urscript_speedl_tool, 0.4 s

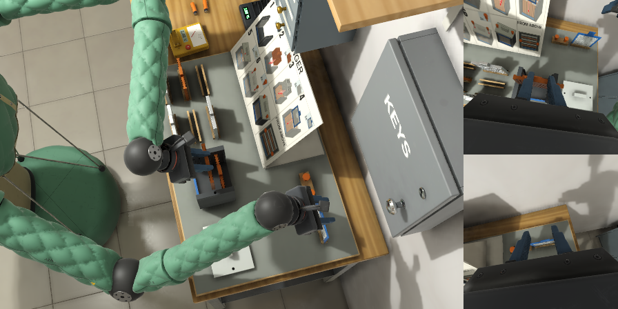R 199 1291 308, 68 72 17, 24 0 -97, 43. L -108 1259 433, 63 75 20, 23 7 -97, 27. Camera 1499, -3 94 34, 100 3 0

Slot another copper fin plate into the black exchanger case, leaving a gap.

speedl(in_tool([0.000, 0.000, 0.000, 0.00, 0.00, 0.00]), a=5) # right
rq_move(156) # right
speedl(in_tool([-0.024, 0.007, 0.027, -0.02, 0.01, -0.02]), a=5) # left
rq_move(210) # left
